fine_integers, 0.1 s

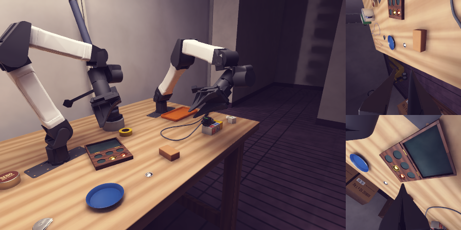R 145 -175 107, 50 -14 -85, -60 65 -46, 0. L 415 9 142, -21 -82 -53, 41 42 -81, 27. Camera 742 -615 383, -52 79 -33, 84 55 -2
14497,-17537,10749,-10554,24607,-4767,0,41511,874,14158,7472,26265,-15060,2738

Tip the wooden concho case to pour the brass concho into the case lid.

13495,-17072,9831,-11179,23670,-4580,0,39380,-4148,12644,11214,24755,-14333,2739
